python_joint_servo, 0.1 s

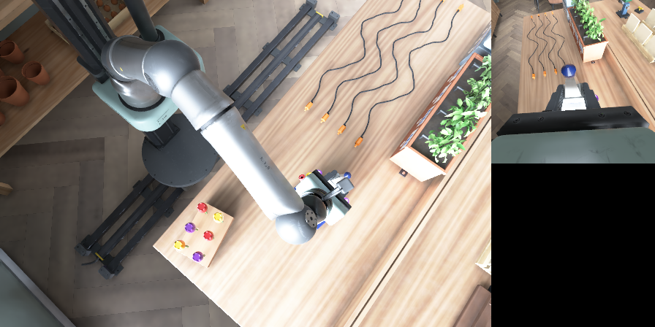R joints 3 43 -8 70 -123 -77 73, 695 90 301, 13 75 -65, 99 -17 -1, 36. Torso joints 540. Base. Camera 632 -172 1038, -18 20 -96, 77 64 -1
arm.servo_j([0.044, 0.743, -0.139, 1.216, -2.142, -1.341, 1.271])
arm.gripper.move(0.036)
torso.move(0.540)
base.move(0.000, 0.000, 0.000)

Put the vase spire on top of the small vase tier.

arm.servo_j([0.047, 0.741, -0.137, 1.224, -2.138, -1.337, 1.262])
arm.gripper.move(0.026)
